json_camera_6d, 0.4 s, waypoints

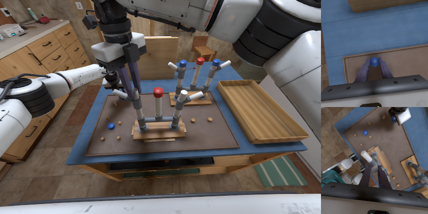R -92 -53 381, 4 67 74, 60 -61 52, 24. L -256 -75 739, -1 42 91, 100 -4 3, 34. Base. Head -2 50. Camera 545, 0 -64 -77
{"right": {"position": [-0.092, -0.053, 0.381], "rotation": [-0.800, -0.426, 0.424, 0.599, -0.612, 0.516], "gripper": 0.024}, "left": {"position": [-0.256, -0.075, 0.739], "rotation": [-0.053, -0.904, 0.424, 0.999, -0.044, 0.031], "gripper": 0.034}, "base": [0.000, 0.000, 0.000], "head": [-0.033, 0.872]}

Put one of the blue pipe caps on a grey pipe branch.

{"right": {"position": [-0.093, -0.040, 0.395], "rotation": [-0.799, -0.426, 0.425, 0.600, -0.611, 0.516], "gripper": 0.000}, "left": {"position": [-0.256, -0.075, 0.739], "rotation": [-0.052, -0.905, 0.423, 0.999, -0.043, 0.031], "gripper": 0.000}, "base": [0.000, 0.000, 0.000], "head": [-0.032, 0.871]}
